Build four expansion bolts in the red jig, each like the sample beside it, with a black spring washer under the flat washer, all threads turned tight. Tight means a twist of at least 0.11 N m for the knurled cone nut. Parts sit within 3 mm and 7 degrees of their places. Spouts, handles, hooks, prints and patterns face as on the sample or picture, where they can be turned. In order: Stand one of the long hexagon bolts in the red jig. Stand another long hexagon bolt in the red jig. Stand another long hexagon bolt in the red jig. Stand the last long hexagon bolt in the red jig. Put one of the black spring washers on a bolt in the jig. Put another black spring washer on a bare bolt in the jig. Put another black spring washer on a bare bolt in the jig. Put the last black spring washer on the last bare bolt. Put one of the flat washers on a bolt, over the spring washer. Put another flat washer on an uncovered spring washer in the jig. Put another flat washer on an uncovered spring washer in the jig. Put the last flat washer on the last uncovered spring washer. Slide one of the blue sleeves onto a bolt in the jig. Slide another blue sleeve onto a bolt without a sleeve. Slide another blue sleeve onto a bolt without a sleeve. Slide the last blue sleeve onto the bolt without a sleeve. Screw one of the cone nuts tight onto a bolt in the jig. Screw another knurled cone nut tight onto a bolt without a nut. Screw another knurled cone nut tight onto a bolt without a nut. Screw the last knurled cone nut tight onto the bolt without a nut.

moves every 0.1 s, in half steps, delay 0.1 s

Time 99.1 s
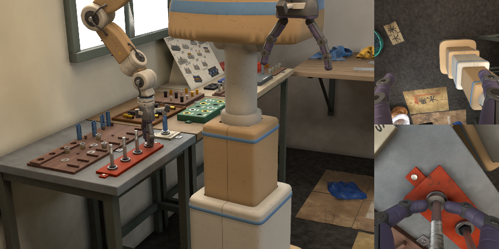C518 R462660693500600500531500405021t500480630i500518631e426545701 L559559537500600500416500554126t500575646i500426647e610481527

Rt500495500i500505500
Ri500505500
Rt500499500
hold
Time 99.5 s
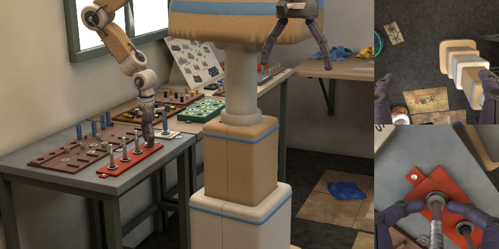C518 R462660693500600500531500405031t500475630i500523631e426545701 L559559537500600500416500554126t500575646i500426647e610481527

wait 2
R503496501
R503484501
R503468501
R500448500
R500432500
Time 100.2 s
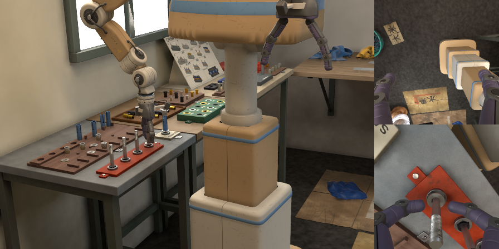C518 R462657693500600500531500405031t500476630i500524631e425543702 L559559537500600500416500554126t500575646i500426647e610481527

R495428503500494500500
R488434504500484500500
R474462507500474500500
R459488508500468500500
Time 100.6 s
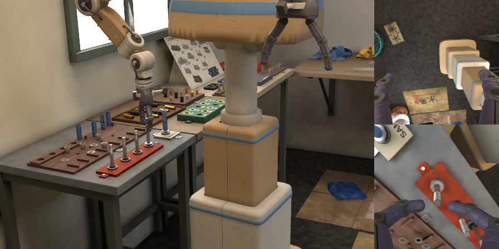C518 R461643693500600501536500407031t500476630i500524631e421532706 L559559537500600500416500554126t500575646i500426647e610481527

R455504508500464500500
R453510509500462500500
R453514509500464500500
R455514508500464500500
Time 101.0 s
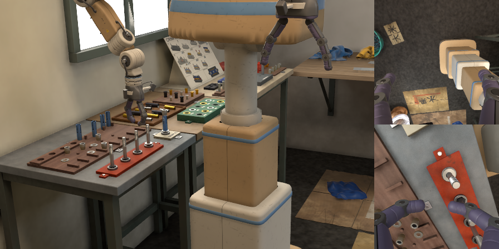C518 R451643695500600501559500419031t500476630i500524631e418526707 L559559537500600500416500554126t500575646i500426647e610481527

R457512509500464500500
R453512509500464500500
R455512508500464500500
R455512508498464501500
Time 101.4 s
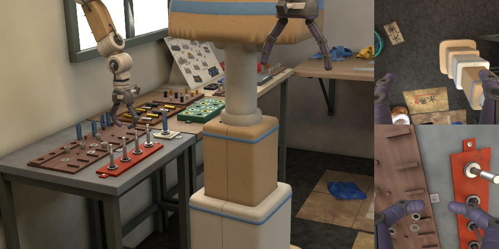C518 R440646697500600500579500439031t500476630i500524631e418524706 L559559537500600500416500554126t500575646i500426647e610481527

R455512508500464500500
R455512508501464502500
R454514506501464502500
R455512508500464500500e494508485
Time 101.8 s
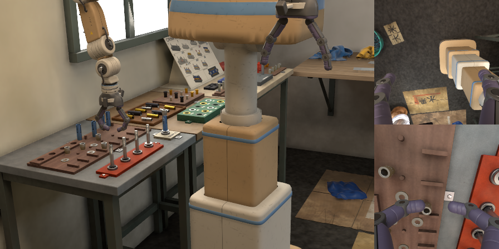C518 R430650698500600500593500463031t500476630i500524631e417524705 L559559537500600500416500554126t500575646i500426647e610481527

R455512508500464500500
R454512506500464500500
R456512510500464500500
R457514509501466502500
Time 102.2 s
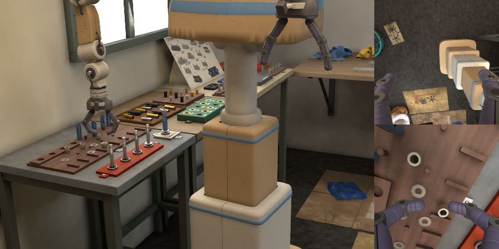C518 R419653699501600500599499490031t500476630i500524631e416526703 L559559537500600500416500554126t500575646i500426647e610481527

R471516504501478502500
R483516502500490500500
hold
R501500502
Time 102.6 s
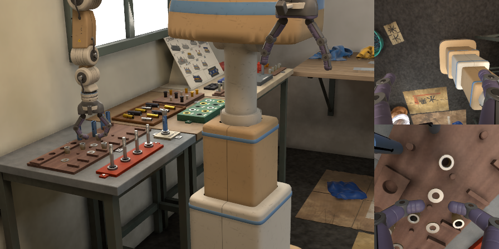C518 R412657701501600500600499508031t500476630i500524631e416530700 L559559537500600500416500554126t500575646i500426647e610481527

R503498501499500503500
hold
hold
R504508500
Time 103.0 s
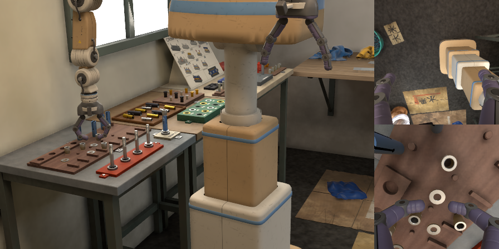C518 R411657701500600500600500508031t500476630i500524631e417531700 L559559537500600500416500554126t500575646i500426647e610481527

R504518500
R503518501
R503518501
R503512501
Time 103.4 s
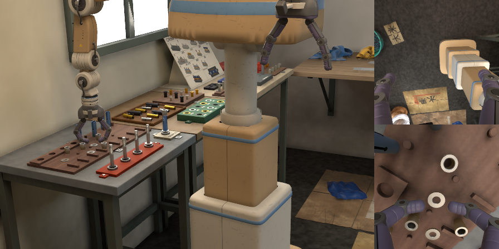C518 R412661701500600500600500508031t500476630i500524631e418534698 L559559537500600500416500554126t500575646i500426647e610481527

R503508501
hold
hold
hold
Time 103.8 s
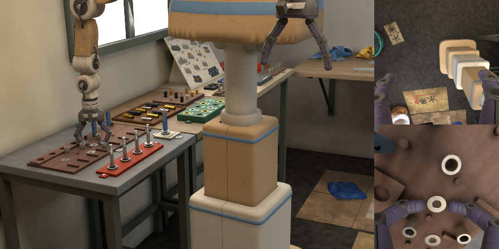C518 R412663701500600500600500508031t500476630i500524630e419537698 L559559537500600500416500554126t500575646i500426647e610481527

Rt500506500i500495500
hold
hold
Rt500503500i500495500
Rt500497500i500499500
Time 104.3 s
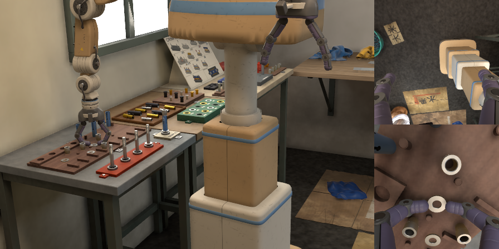C518 R412663701500600500600500508022t500481630i500520630e419537698 L559559537500600500416500554126t500575646i500426647e610481527

Rt500499499i500497499
Rt500501499i500496498
Rt500503499i500495498
R503494501
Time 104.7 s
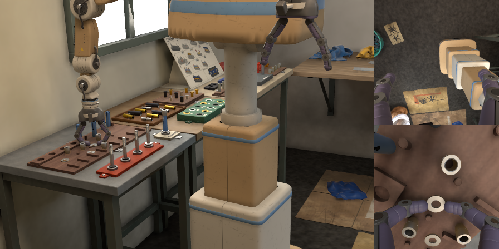C518 R412663701500600500600500508021t500480630i500518630e419537698 L559559537500600500416500554126t500575646i500426647e610481527

R503486501t500503499
R507472496
R514458492i500495498
R535454481t500504498
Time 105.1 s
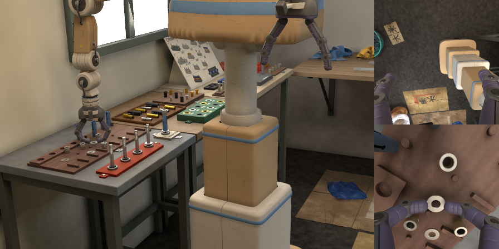C518 R413659700500600500600500508021t500480630i500518630e418534699 L559559537500600500416500554126t500575646i500426647e610481527

R559456466
R577456457
R582456454
R586456452
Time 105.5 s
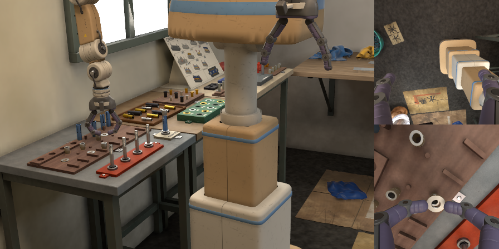C518 R426650693499600500600501508021t500480630i500518630e416526702 L559559537500600500416500554126t500575646i500426647e610481527

R587458451
R586458452
R581460457e496512484
R569470463
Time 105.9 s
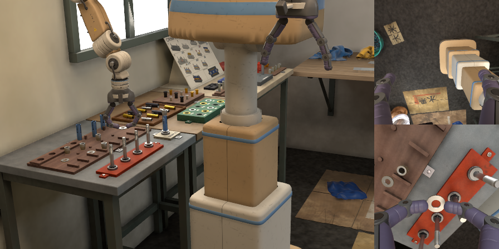C518 R444641682499600500600501508021t500480630i500518630e416524703 L559559537500600500416500554126t500575646i500426647e610481527

R550488471
R534502482
R517510493
R506510499
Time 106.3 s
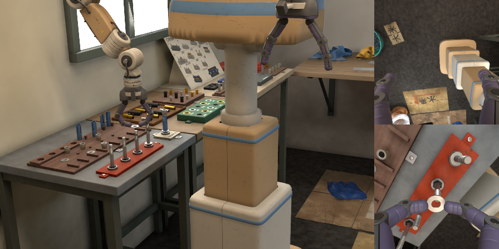C518 R454639677500600500600500508021t500480630i500518630e415529699 L559559537500600500416500554126t500575646i500426647e610481527

hold
R501500502
hold
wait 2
R503502501
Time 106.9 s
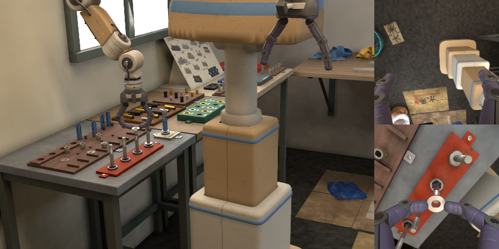C518 R454641677500600500600500508021t500480630i500518630e416530698 L559559537500600500416500554126t500575646i500426647e610481527

R504504503
R504506503
R501506502
R501506502
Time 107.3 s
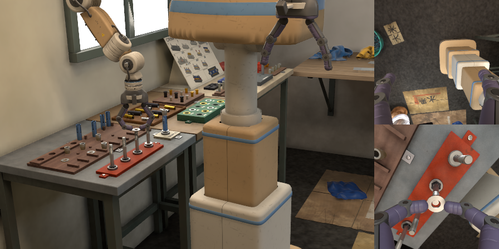C518 R454642677500600500600500508021t500480630i500518630e416531698 L559559537500600500416500554126t500575646i500426647e610481527

R503506501
R503512501
R503520501
R501528502
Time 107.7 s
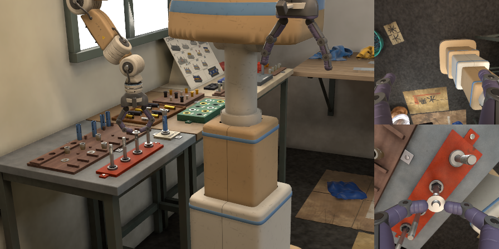C518 R454645677500600500600500508021t500480630i500518630e416533697 L559559537500600500416500554126t500575646i500426647e610481527

R501536502
R501538502
R504536503
R503536501
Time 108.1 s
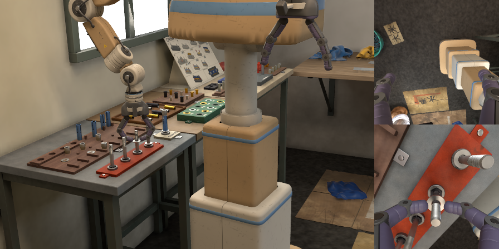C518 R454653677500600500600500508021t500480630i500518630e418539694 L559559537500600500416500554126t500575646i500426647e610481527

R503532501
R501522502
R501512502
R501504502
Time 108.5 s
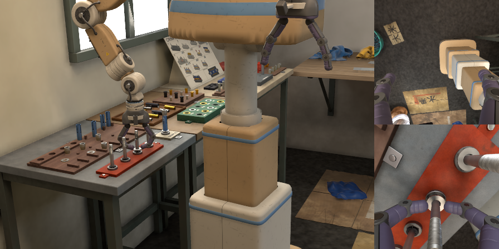C518 R454660677500600500600500508021t500480630i500518630e420544692 L559559537500600500416500554126t500575646i500426647e610481527

hold
hold
Rt500503499i500496499
Rt500501500i500499500
Rt500499500i500501500
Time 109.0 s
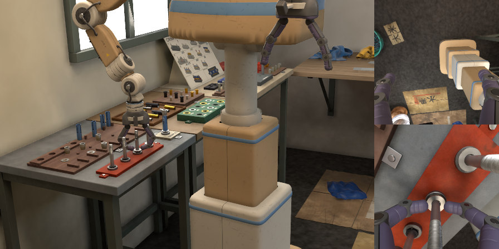C518 R454660677500600500600500508021t500480630i500518630e421544691 L559559537500600500416500554126t500575646i500426647e610481527

Rt500496500i500503500
Rt500495500i500505500
Ri500505500
hold
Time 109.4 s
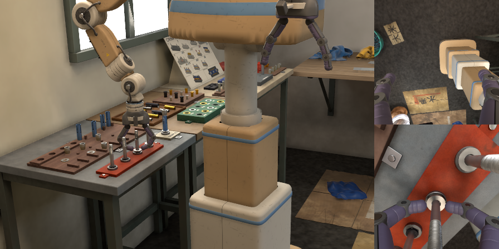C518 R454660677500600500600500508027t500477630i500520631e421544691 L559559537500600500416500554126t500575646i500426647e610481527

hold
Ri500501500
hold
R503496501
R503484501
R501470502
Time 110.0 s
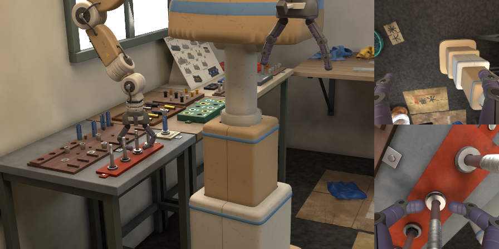C518 R454660677500600500600500508032t500475630i500524631e421544691 L559559537500600500416500554126t500575646i500426647e610481527

R500452500
R500436500
R501422502
R495416503500502500500
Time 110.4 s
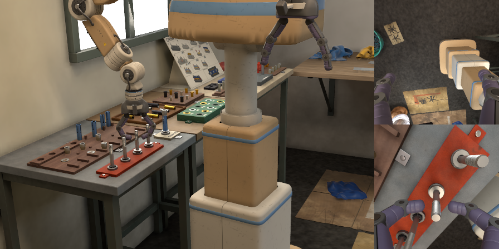C518 R454648677500600500600500508032t500475630i500524631e418537695 L559559537500600500416500554126t500575646i500426647e610481527

R463442506500510500500
R431476512500518500500
R413504515500522500500
R408520515500522500500
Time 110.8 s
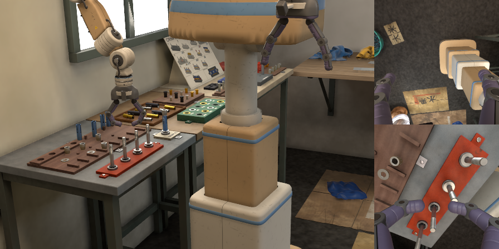C518 R443639678500600500600500499032t500475630i500524631e415525701 L560559537500600500416500554126t500575646i500426647e610481527

R407524513500522500500
R407526513500522500500
R414528514500522500500
R422532512500520500500e494518476
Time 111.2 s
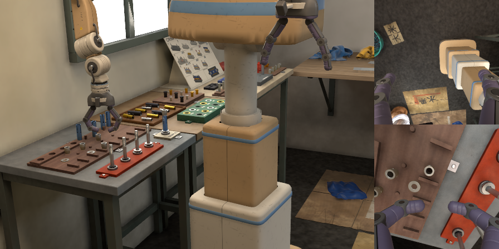C518 R423645681500600500598500482032t500475630i500524631e414522702 L559559537500600500416500554126t500575646i500426647e610481527

R446542508501516502500
R471548504501510502500
R490540503
R501524502
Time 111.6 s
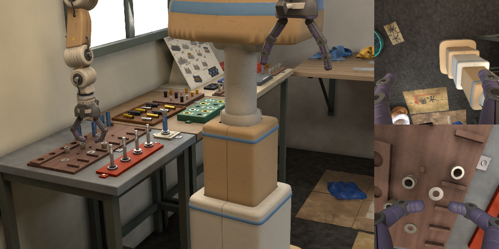C518 R412655682501600500596499472032t500475630i500524631e414529696 L559559537500600500416500554126t500575646i500426647e610481527

R505510502
hold
hold
R502506499
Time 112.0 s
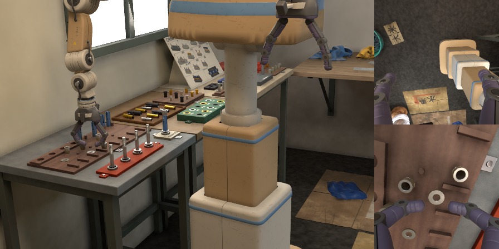C518 R412657682500600500596500472032t500475630i500524631e415532694 L559559537500600500416500554126t500575646i500426647e610481527

R502516499
R502520499
R502518499
R503512501
